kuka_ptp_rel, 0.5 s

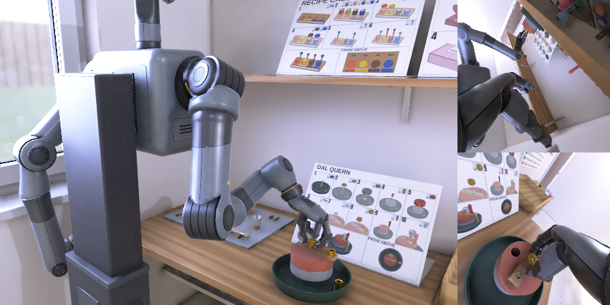R joints -25 16 -20 120 -30 -96 95, 341 -329 131, -1 0 -100, 18 -98 0, 24, tips 17 27 124, 25 66 125, 6 67 123, -13 41 57. L joints -53 13 -20 62 -9 104 -91, 92 266 113, 88 34 32, -28 93 -22, 96, tips 17 13 122, 29 -106 123, 6 -107 125, -18 -107 121. Torso joints 852. Base. Camera -547 -792 614, 73 64 -23, 66 -75 0

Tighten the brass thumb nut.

R: PTP_REL {A1 -13.90, A2 30.88, A3 2.20, A4 9.28, A5 20.01, A6 42.28, A7 -29.71}
R: GRIP(28.1)
R: SET_thumb({thumb_x -0.4, thumb_y -3.2, thumb_z -0.4})
R: SET_index({index_x 0.3, index_y 2.5, index_z 0.1})
R: SET_middle({middle_x 0.0, middle_y -0.7, middle_z 0.1})
R: SET_ring({ring_x 0.0, ring_y -0.7, ring_z 1.4})
L: PTP_REL {A1 0.21, A2 0.03, A3 0.05, A4 -0.13, A5 0.13, A6 -0.10, A7 0.17}
